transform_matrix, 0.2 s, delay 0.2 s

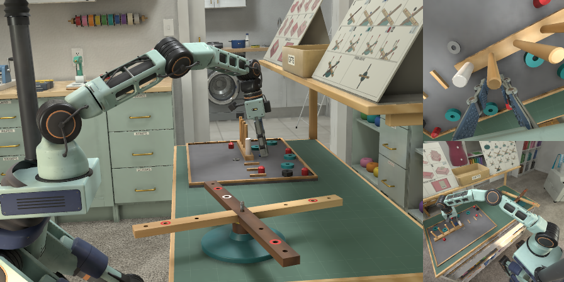R 635 353 776, 17 -3 -99, 21 98 0, 27. Base. Camera 336 -1324 1204, 7 97 -22, 100 -8 -4
matrix: -0.963 0.209 0.169 0.635 0.207 0.978 -0.032 0.353 -0.172 0.004 -0.985 0.776; gripper: 0.027
base: 0.000 0.000 0.000

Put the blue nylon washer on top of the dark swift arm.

matrix: -0.962 0.213 0.169 0.633 0.211 0.977 -0.033 0.331 -0.173 0.004 -0.985 0.800; gripper: 0.016
